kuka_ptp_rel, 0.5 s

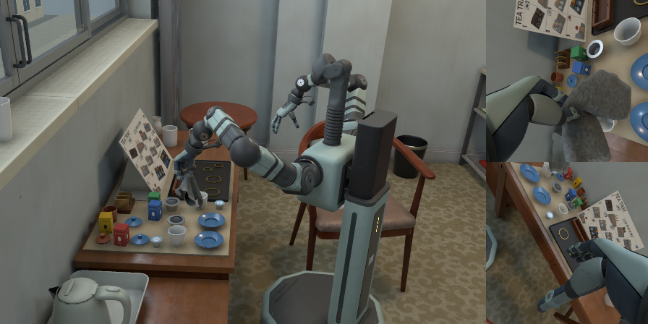R joints 158 53 73 127 67 -42 -51, 333 -160 924, -11 -14 -98, 64 75 -18, 81, tips 13 -10 103, 18 89 104, 3 90 105, -11 90 102. L joints 167 57 36 110 80 -15 -57, 424 385 870, -20 20 -96, -98 4 22, 0, tips 14 -31 105, 18 -43 106, 3 -42 106, -10 -38 102. Torso joints 482. Base. Camera -610 1588 1678, 50 -76 -42, -82 -57 4

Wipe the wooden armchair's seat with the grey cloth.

R: PTP_REL {A1 -0.38, A2 -0.61, A3 -0.11, A4 -0.43, A5 -0.22, A6 0.21, A7 0.03}
L: PTP_REL {A1 -0.46, A2 0.03, A3 -0.20, A4 -0.59, A5 -0.33, A6 0.09, A7 -0.45}
SET_base({forward -94.7, left -93.4, turn_left -7.62})
